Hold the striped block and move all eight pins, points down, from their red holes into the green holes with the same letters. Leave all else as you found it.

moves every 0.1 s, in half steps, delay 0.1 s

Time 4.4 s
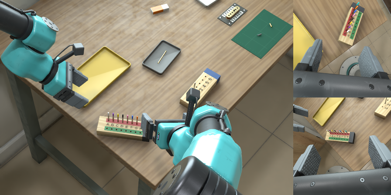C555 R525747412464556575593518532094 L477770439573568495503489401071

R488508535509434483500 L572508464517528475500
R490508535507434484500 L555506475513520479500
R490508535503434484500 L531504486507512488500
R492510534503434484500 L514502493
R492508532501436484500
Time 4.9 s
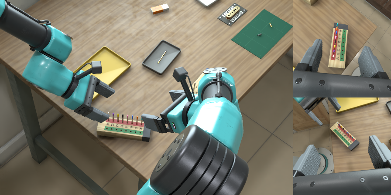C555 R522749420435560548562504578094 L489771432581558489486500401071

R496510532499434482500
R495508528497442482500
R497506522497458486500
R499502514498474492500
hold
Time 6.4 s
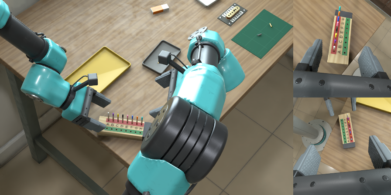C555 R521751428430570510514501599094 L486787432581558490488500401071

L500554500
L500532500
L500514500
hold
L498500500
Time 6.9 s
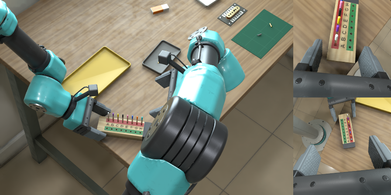C555 R521751428430570510514501599094 L487795432581557490488500401071

hold
L500500500500500500460
L500500500500500500460
L500500500500500500460
L500500500500500500460
L500500500500500500460
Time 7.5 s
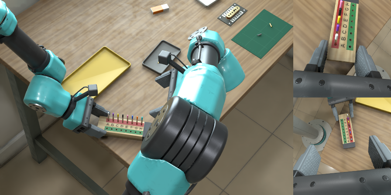C555 R521751428430570510514501599094 L486795432581557490488500401050

L500500500500500500490
R496504500 L500500500500500500490
R476530503 L500500500500500500490
R454558506502498500500
R446566507
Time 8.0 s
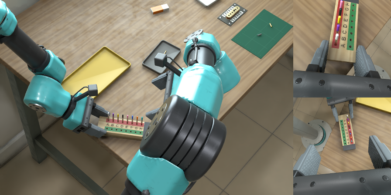C555 R516757428430570510514500599094 L486795432581557490488500401050

R450562507
R454558504500498500500
R458550504
R466540504
R474532503500498498500
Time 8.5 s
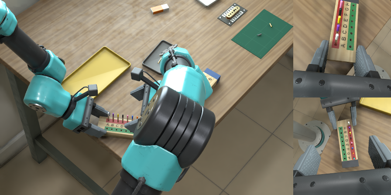C555 R505771430429570509512500599094 L486795432581557490488500401050

R486518503
R496506500500500500500
hold
hold
R478500509500500500460
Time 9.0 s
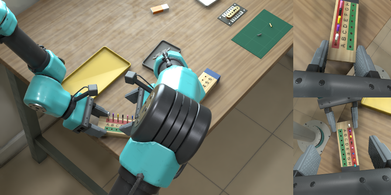C555 R503775431430571508512500599094 L486795432581557490488500401050

R459502516500500500460
R451504519500500500460
R451504521500500500460
R451504521500500500460
R453504518500500500460
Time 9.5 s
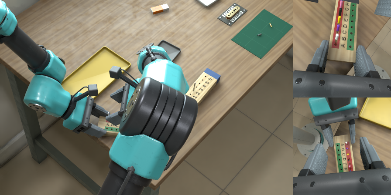C555 R492775435430571508512500599059 L486795432581557490488500401050

R472510509500500502462
R490516503
R500518500500500500500
R500518500
R502514500
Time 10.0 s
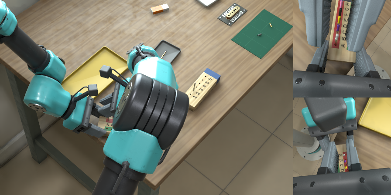C555 R487779437429570508511500599016 L486795432581557490488500401050

R500510500
R500506500
hold
R500500500
hold
R500500500500500500483
R500500500
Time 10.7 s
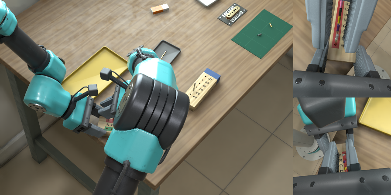C555 R487781437430570508512500599016 L486795432581557490488500401050

hold
hold
R500498500
R500488500
R500476500
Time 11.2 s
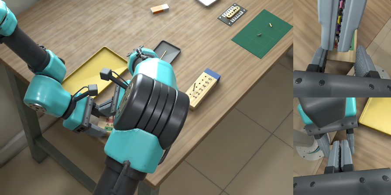C555 R487780437430570508512500599002 L486795433581557490488500401050

R500470500
R500470498
R499478488
R499488476
R499494472
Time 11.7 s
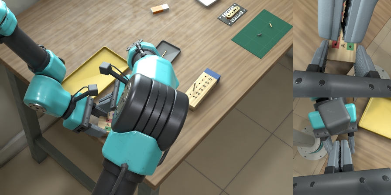C555 R487774436430571508512500599002 L486795433581557490488500401050

R499502472
R499508482
R500512492
R500518498
R500520500
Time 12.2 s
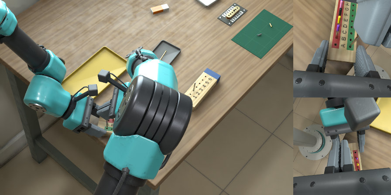C555 R486775431430570508512500599002 L486795432581557490488500401050

R500514500
hold
hold
hold
R498510500
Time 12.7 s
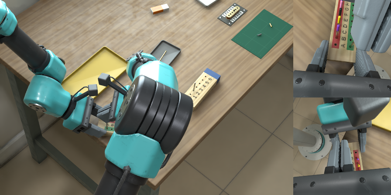C555 R486778431429570508512500599002 L486795432581557490488500401050

R498520500
R500516500
R500508500500500500514
R500502500
hold
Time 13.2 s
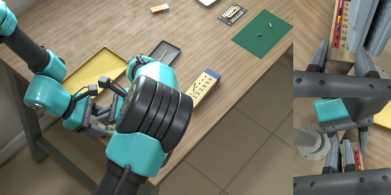C555 R486781431429570508512500599012 L486795432581557490488500401050

hold
R500498500
R500488500
R500478502
R507480514
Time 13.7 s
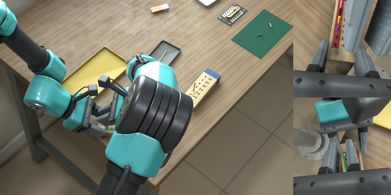C555 R486779431430570508512500599016 L486795432581557490488500401050

R515490525
R518500529
R515504527
R511512517
R504518506
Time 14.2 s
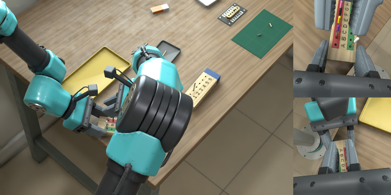C555 R490777437430570508512500599016 L486795432581557490488500401050

R500516500
R500512500
hold
hold
hold
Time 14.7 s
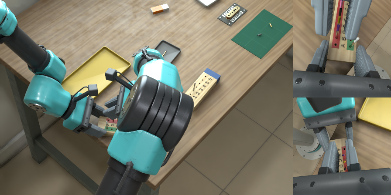C555 R490781437429570508512500599016 L486795432581557490488500401050

R500500500500500500483
hold
hold
hold
hold
hold
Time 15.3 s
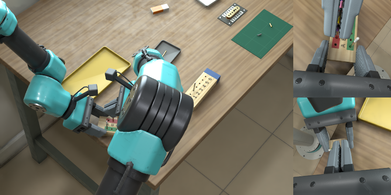C555 R490781437429570508512500599002 L486795433581557490488500401050

R500494500
R500482500
R500472500
R500468500
R500474494
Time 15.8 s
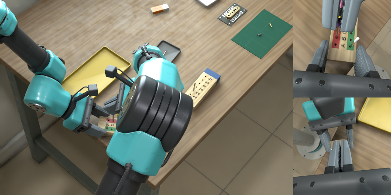C555 R490776437429570508512500599002 L486795433581557490488500401050

R497482480
R497492472
R499498472
R499506478
R499510488
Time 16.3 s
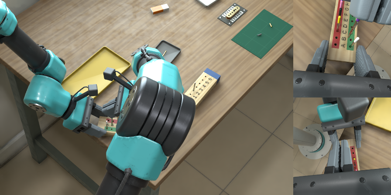C555 R489773431429570508512500599002 L486795432581557490488500401050

R500516496
R500520498
R500516500
R500508500
hold
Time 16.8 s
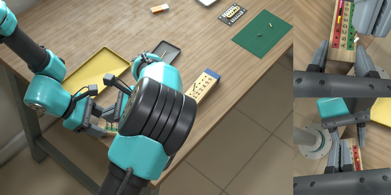C555 R489777430429570508512500599002 L486795432581557490488500401050

hold
R500512500
R500520500
R500516500
R500506500500500500515
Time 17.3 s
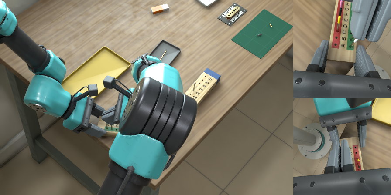C555 R489780430429570508512500599002 L486795432581557490488500401050

hold
hold
hold
R500498500
R500488500
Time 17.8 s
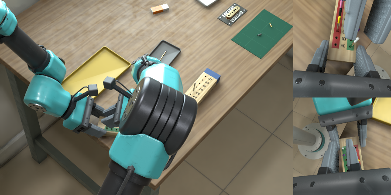C555 R489781430429570508512500599017 L486795432581557490488500401050

R502478502
R509480514
R515490525
R518500529
R515506527
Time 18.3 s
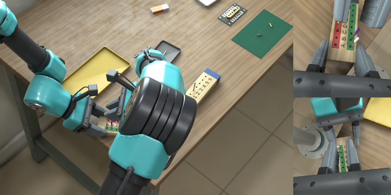C555 R492777434429570508511500599017 L486795432581557490488500401050

R509512516
R502518504
R500516500
R500512500
hold
